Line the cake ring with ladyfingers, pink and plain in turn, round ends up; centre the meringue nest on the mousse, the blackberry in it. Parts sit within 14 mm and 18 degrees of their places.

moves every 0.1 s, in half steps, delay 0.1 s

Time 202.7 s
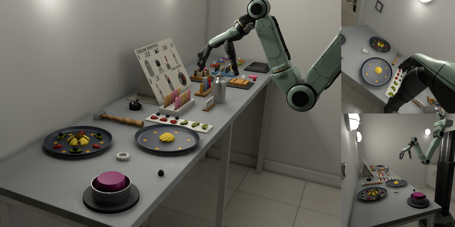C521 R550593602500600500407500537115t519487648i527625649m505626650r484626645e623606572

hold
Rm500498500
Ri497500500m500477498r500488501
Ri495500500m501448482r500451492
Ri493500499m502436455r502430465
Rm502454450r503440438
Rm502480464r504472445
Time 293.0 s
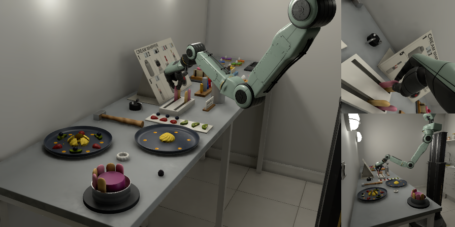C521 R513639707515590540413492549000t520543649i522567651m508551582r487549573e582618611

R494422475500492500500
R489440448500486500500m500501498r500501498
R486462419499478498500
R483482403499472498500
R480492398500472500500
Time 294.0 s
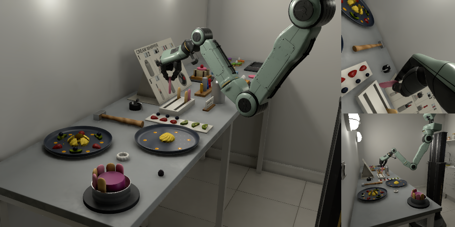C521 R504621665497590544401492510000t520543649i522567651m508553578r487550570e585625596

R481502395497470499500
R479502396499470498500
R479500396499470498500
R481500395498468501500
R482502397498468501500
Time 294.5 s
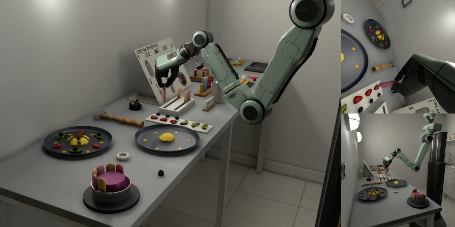C521 R497621634484590541403492479000t520543649i522567651m508553578r487550570e587628587

R481502395497470499500
R479500396497470499500
R480500398497470499500
R480502398497470499500
R480502398498470501500
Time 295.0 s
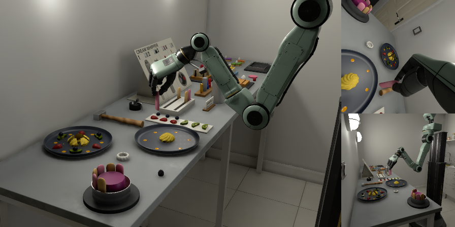C521 R492621608475590535411493455000t520543649i522567651m508553578r487550570e587629580

R480500398498470501500
R482500397498470501500
R480502398498470501500
R478502399497470499500
R480502398497468499500
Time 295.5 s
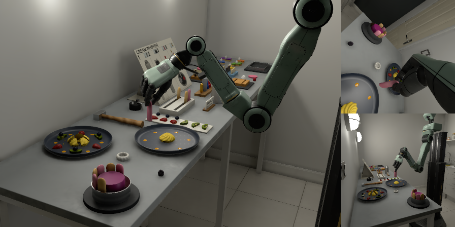C521 R485621579466590527427493432000t520543649i522567651m508553578r487550570e584629574

R481502399500468500500
R481502399498470501500
R478502399497470499500
R478500399498470501500
R478502399498470501500
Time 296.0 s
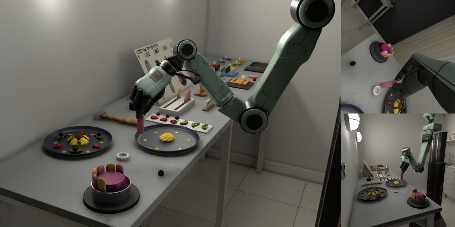C521 R479621548459590515452493412000t520543649i522567651m508553578r487550570e577626568

R478502399498470501500
R479502400497470499500
R479502400497470499500
R478502399498470501500
R478502399498470501500
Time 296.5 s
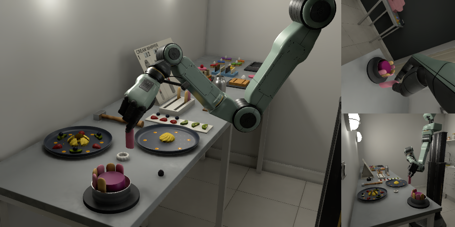C521 R473622522458590504476493403000t520543649i522567651m508553578r487550570e567621560

R478502399498470501500
R477504401498470501500
R479504403498472501500
R480502414498474501500
R487500436498482501500
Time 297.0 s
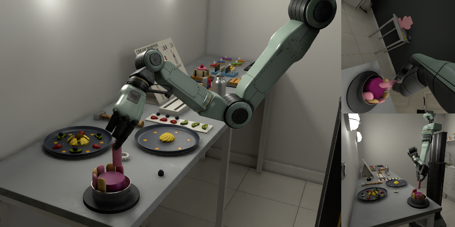C521 R467623494458590492504493400000t520543649i522567651m508553578r487550570e556613549

R491500461498488501500
R495500484
R498500497
hold
R500500500
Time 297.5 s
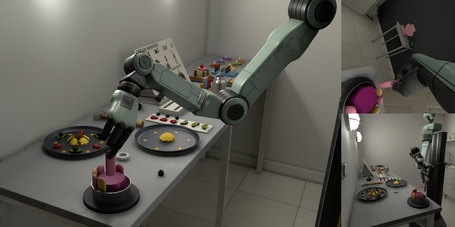C521 R465623487458590488511492401000t520543649i522567651m508553578r487550570e554610547

hold
hold
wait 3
R502514499498502497500
R503528501495502496500
R503540501
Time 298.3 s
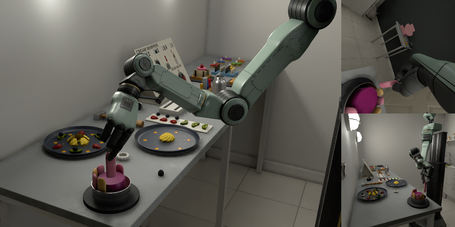C521 R466627487460591487510490401000t520543649i522567651m508553578r487550570e555611548

R503544501
R499534503
R499524505
R499524505
R499528503
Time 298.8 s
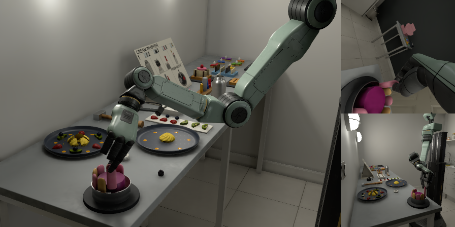C521 R466636487460591487510490401000t520543649i522567651m508553578r487550570e558614549

R500534500
R501538497
R501536497
R502528499
R503516501
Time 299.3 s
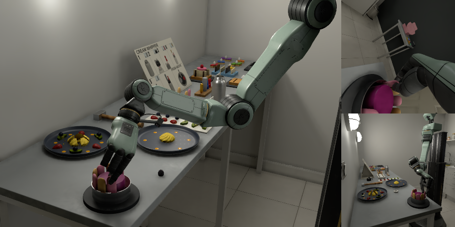C521 R466645487460591487510490401000t520543649i522567651m508553578r487550570e560615550

hold
Ri501492497m500501500
hold
Rt501505499i501494498
R500502500t500502500i500498500
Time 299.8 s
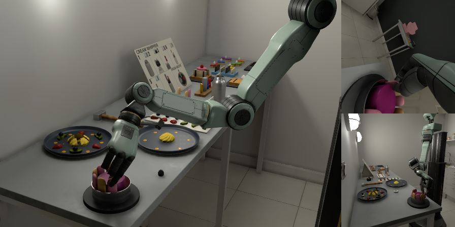C521 R466645487460591487510490401000t520542649i522567650m508554578r487550570e561616550

Rt500500499i500501500m500499500
R500502500t500499500
Ri500501500
Rt500499500i500501500
Rt500497500i499503500
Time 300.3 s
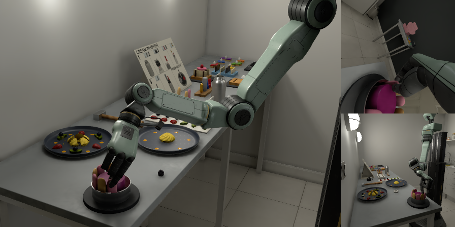C521 R466646487460591487510490401001t519540649i522568651m508553578r487550570e561616550

Rt500494500i499508500m500500502r500499503
Rt500491500i498511500r500499506
Rm500500508r500499507
Rt500496500r500499506
Rt501500500i500502499m499501505r500499504
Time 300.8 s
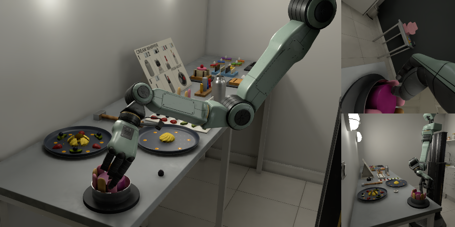C521 R466646487460591487510490401015t519531649i520580651m509552585r487549577e561616550

Rt500501500m499500503
Rm500500503
Rm500500502r500500501
Rm500500502
hold
R500490500
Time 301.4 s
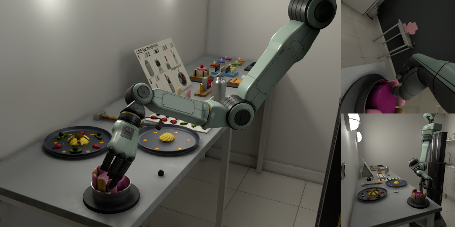C521 R466646487460591487510490401015t519532649i520580650m508553589r487548580e561616550

R500474500
R503454512500504500500
R508442533500510500500
R517452560500518500500
R523472584500524500500
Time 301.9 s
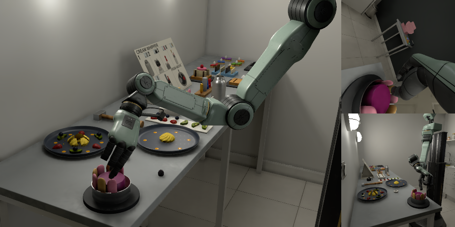C521 R467635492459590489505490401015t519532649i520581650m508552590r487548580e562617552

R529490597500528500500
R530496603500532500500
R529500606502532499500
R528500604502532499500
R528498604502532499500
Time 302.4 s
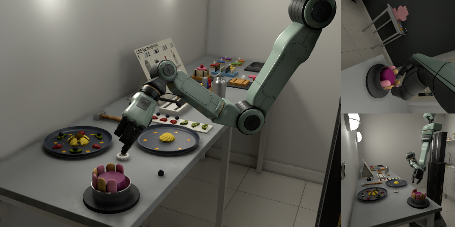C521 R475633520457590500477489403015t519532649i520581650m508552590r487548580e577626562

R528498604502532499500
R528500604502532499500
R527500605502532499500
R527500605502532499500
R527500605502532499500
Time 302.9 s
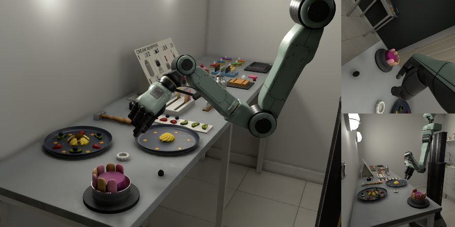C521 R483632549459590513450489414015t519532649i520581650m508552590r487548580e590631569

R528500604502532499500
R528500604503532498500
R527500605503532498500
R527500605502532499500
R527500605502532499500
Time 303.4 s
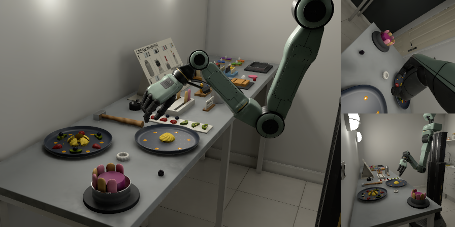C521 R492631578465590525427490433015t519532649i520581650m508552590r487548580e598633572

R527500605502532499500
R527502605502532499500
R527502605502532499500
R527502605503532498500
R525502607503532498500
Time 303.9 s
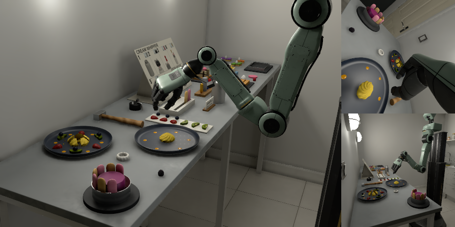C521 R501631610476591534409491460015t519532649i520581650m508552590r487548580e601633576

R525502607502532499500
R526502608502532499500
R526504608502532499500
R525504607502532499500
R525504607503532498500
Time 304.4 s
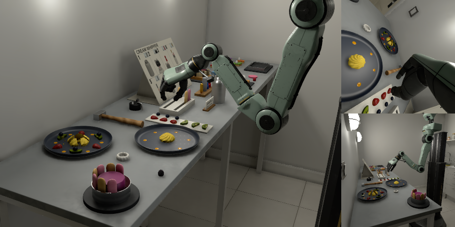C521 R508632636486591539401491486015t519532649i520581650m508552590r487548580e599632581

R527504605502532499500
R526504608503532501500
R526504608502532499500
R526504608502532499500
R526504608502532499500
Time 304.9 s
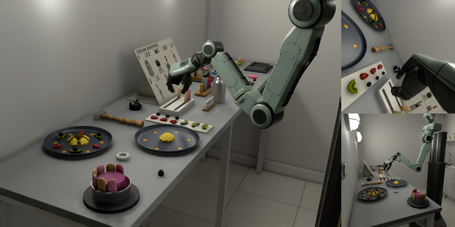C521 R516633666499591542402492515015t519532649i520581650m508552590r487548580e595629591

R525504607502532499500
R525504607503532498500
R525510602503530498500
R522518594503526501500
R514526566503518501500
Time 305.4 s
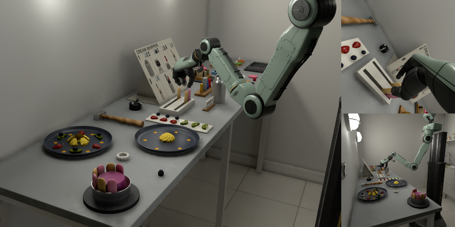C521 R524635694512591541410493543015t519532649i520581650m508552590r487548580e591625603

R508528533502510499500
R503522512502504499500
hold
hold
R500500500
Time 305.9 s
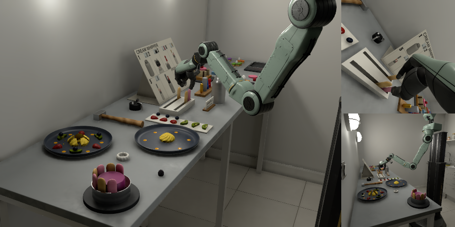C521 R526640701515590540413492549015t519532649i520581650m508552590r487548580e591624603

hold
hold
R498516501t500501500
R499532503t500505500i500497500
R499534503t500505500i500496500
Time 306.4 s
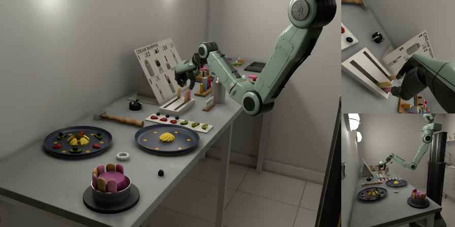C521 R526642701515590540413492549014t519533649i520580650m508552590r487548580e592625603

R499530503t500505500
R500520500t500505500i500496500
R502510499t500504500i500496500
R500502500t500504500i500496500
Rt500505500i500496500
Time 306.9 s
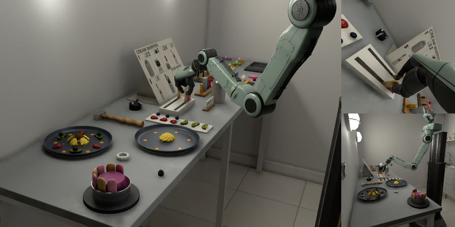C521 R526648702515590540413492549003t519541649i521574650m508552590r487548580e593626602

R500500500t500505500i501496500
Rt500505500i501496500
R500498500t500501500i500499500
R500484500t500504499i500496499m500500499r500500499
R500466500t501506498i501494498m500499496r500500496
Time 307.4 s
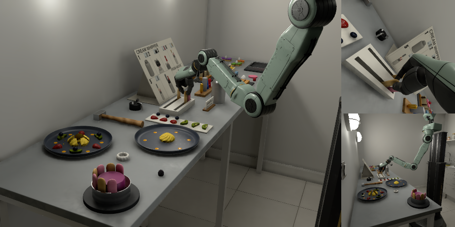C521 R526647702515590540413492549000t519545649i521571650m508553590r487548580e592625602

R500442500
R499424498t501507498i501493498m500500496r500500496
R496416486500494500500m500500496r500500497
R492418467500488500500m500500496r500500497
R487442436499476498500m500500496r500500497
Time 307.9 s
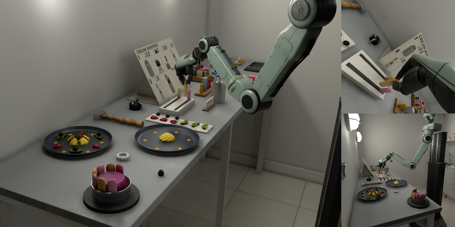C521 R525629699513590541412492546000t520545649i521570650m508552584r487548574e589623606

R480466405499464498500
R477486385499458498500m500500497r500501498
R477496381497456499500
R475498382497454499500m500501497r500501498
R474500385498454501500
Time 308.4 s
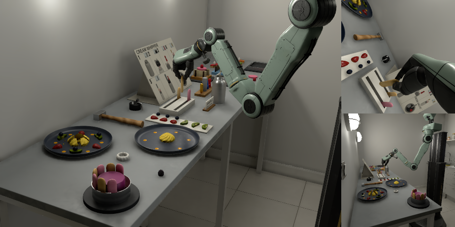C521 R518622672499590544401492512000t520545649i521570650m508552579r487549571e592627597

R473500383498454501500r500502499
R475500382497454499500
R475500382497454499500
R475500382497454499500
R473502383497454499500
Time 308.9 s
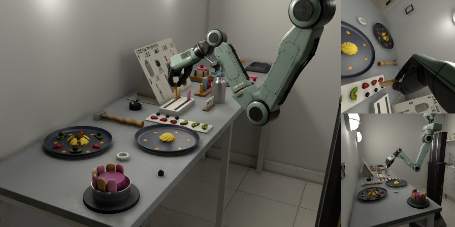C521 R510621640480590539405492470000t520545649i521570650m508553578r487551569e594630588

R473502383497454499500
R473500383497454499500
R473502383497454499500
R473502383497452499500
R473502383497452499500
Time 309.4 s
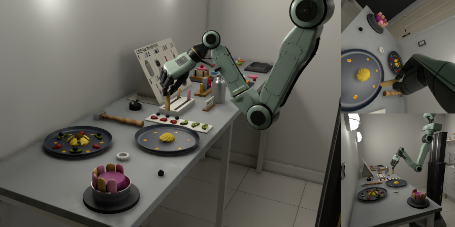C521 R501621604465590526429493430000t520545649i521570650m508553578r487551569e591630583

R473502386497454499500
R473502386497454499500
R472502384498454501500
R470502382498454501500
R472502384497454499500
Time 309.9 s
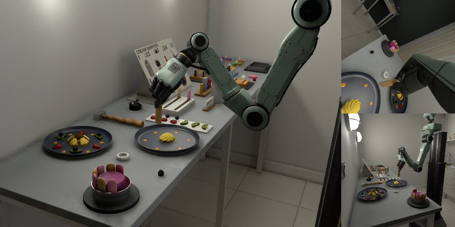C521 R493621572458590510465494406000t520545649i521570650m508553578r487551569e583628578

R472504384497454499500
R470504385496454500500
R470502382497452499500
R472502384497454499500
R472504384498454501500
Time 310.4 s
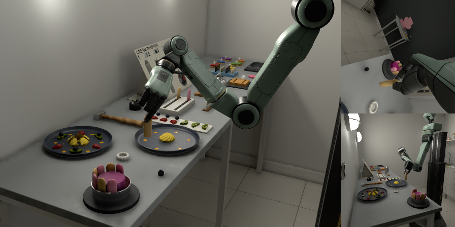C521 R485621540459591490508493401000t520545649i521570650m508553578r487551569e569622571

R470504385498454501500
R469504383497454499500
R469504383497456499500
R470504385498456501500
R472504393498458501500
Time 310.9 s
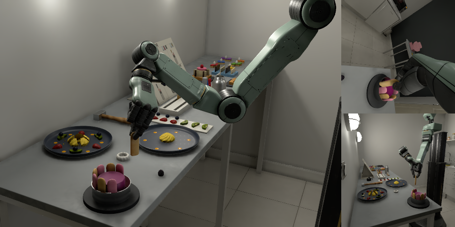C521 R477623508467591474549493413000t520545649i521570650m508553578r487551569e552611558

R476502402498462501500
R481502427498472501500
R489502455498484501500
R495502480498492501500
R499500494
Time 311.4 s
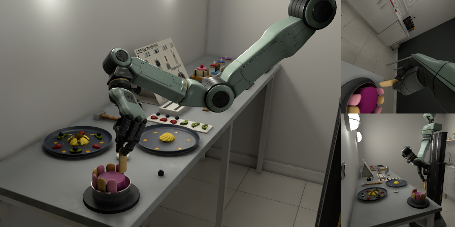C521 R472623491473590466567492426000t520545649i521570650m508553578r487551569e542599549

hold
R500500500
hold
hold
hold
R498514504500502496500
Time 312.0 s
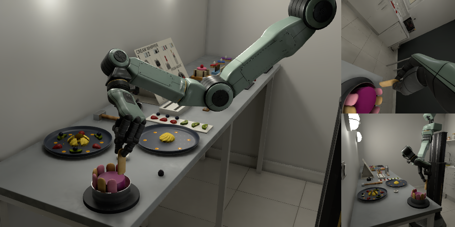C521 R472623490473590466567492426000t520545649i521570650m508553578r487551569e542599549

R496530505499504494500
R498540504
R499542503
R499536503
R496524505
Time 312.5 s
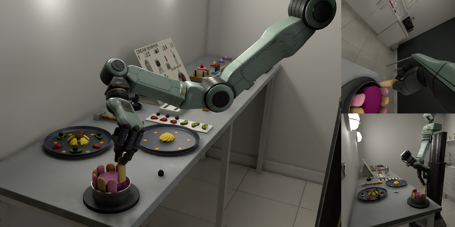C521 R472633491475591466566490425000t520545649i521570650m508553578r487551569e543601550

R496522505
R498528501
R502536499
R503538498
R503536498
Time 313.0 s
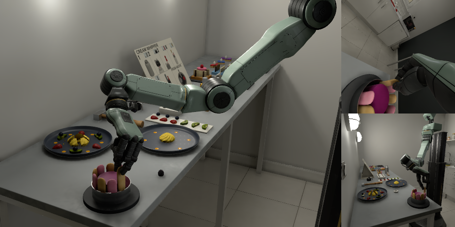C521 R471641491475591466566490425000t520545649i521570650m508553578r487551569e544602551

R500526500
R501514502
hold
R500500500
hold
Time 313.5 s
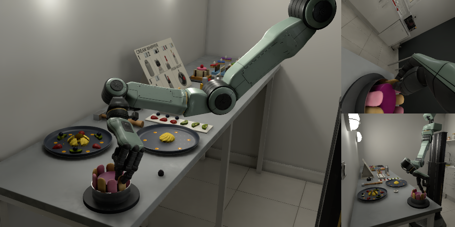C521 R472646491475591466566490425000t520545649i521570650m508553578r487551569e545603551

Rt500505498i501496499
R500500500t500502500i500499500
R500502500t500499500i500501500
hold
R500502500t500499500
Rt500499500i500501500
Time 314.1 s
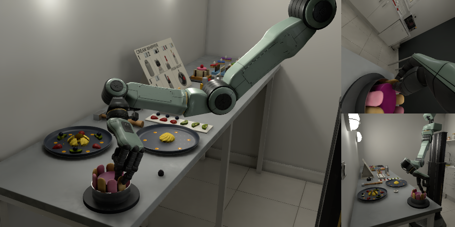C521 R471646491475591466566490425000t520544649i521571650m508553578r487551569e545603551

Rt500497500i499503500
Rt500492500i499507500m500500502r500499503
Rt500489500i499510500m500499506r500498506
Ri499507500m500499505r500498507
Ri499503500m500500503r500499506
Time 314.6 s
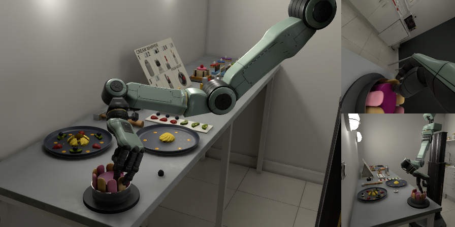C521 R471646491475591466566490425012t519535649i521580650m508553582r487549574e545603551

Ri500499500m500500503r500499504
R500496500i500499500
R500484500m500500503
R501470502m500500503r500500501
R505452516500506500500
